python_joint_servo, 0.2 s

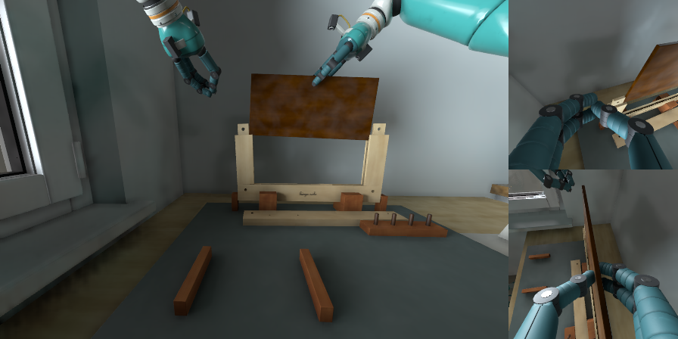R joints 72 79 -16 66 105 -98 49, 531 -429 385, 46 52 -72, 79 -61 6, 1, tips 0 -4 144, 12 13 146, -12 14 145. L joints 103 12 -38 48 66 -65 89, 648 -175 362, 51 -61 -60, -79 -62 -4, 0, tips 0 6 145, 12 -3 146, -12 -3 146. Torso joints 483. Base. Head -29 10. Camera 189 -46 235, 86 -48 -18, -49 -87 0
right.servo_j([1.256, 1.382, -0.272, 1.148, 1.833, -1.709, 0.852])
right.gripper.move(0.001)
right.move_thumb(0.000, -0.004, 0.144)
right.move_index(0.012, 0.013, 0.146)
right.move_middle(-0.012, 0.014, 0.145)
left.servo_j([1.802, 0.217, -0.656, 0.845, 1.146, -1.130, 1.554])
left.gripper.move(0.000)
left.move_thumb(0.000, 0.006, 0.145)
left.move_index(0.012, -0.003, 0.146)
left.move_middle(-0.012, -0.003, 0.146)
torso.move(0.483)
base.move(0.000, 0.000, 0.000)
head.move(-0.513, 0.180)

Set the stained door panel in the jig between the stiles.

right.servo_j([1.274, 1.379, -0.277, 1.137, 1.828, -1.720, 0.852])
right.gripper.move(0.000)
right.move_thumb(0.000, 0.014, 0.134)
right.move_index(0.012, -0.002, 0.140)
right.move_middle(-0.012, 0.001, 0.139)
left.servo_j([1.801, 0.218, -0.656, 0.847, 1.146, -1.131, 1.555])
left.move_thumb(0.000, 0.006, 0.144)
left.move_index(0.012, -0.002, 0.146)
left.move_middle(-0.012, -0.002, 0.145)
